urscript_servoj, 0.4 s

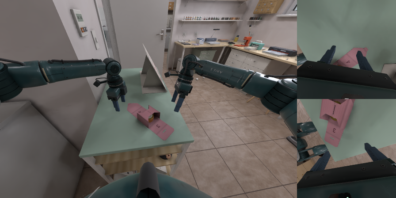R joints 90 33 -87 76 -70 94 -37, 499 -139 95, -27 24 -93, 95 -11 -30, 108. L joints 102 31 -106 86 101 -82 -49, 517 151 77, -1 0 -100, 98 -19 -1, 66. Torso joints 280. Base. Head 0 39. Camera 115 0 440, 78 0 -63, 0 -100 0
servoj([1.5686, 0.5676, -1.5235, 1.3179, -1.2141, 1.6461, -0.6495]) # right
rq_move(4) # right
servoj([1.7766, 0.5491, -1.8441, 1.4974, 1.7659, -1.4241, -0.8495]) # left
rq_move(102) # left
set_torso([0.280])
set_base([0.000, 0.000, 0.0000])
set_head([-0.0017, 0.6802])

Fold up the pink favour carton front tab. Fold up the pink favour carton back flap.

servoj([1.5335, 0.6756, -1.4868, 1.6157, -1.3359, 1.6067, -1.2514]) # right
servoj([1.7107, 0.4378, -1.8176, 1.2624, 1.7515, -1.4328, -1.2196]) # left
set_base([0.000, 0.000, 0.0005])
set_head([0.0001, 0.6808])
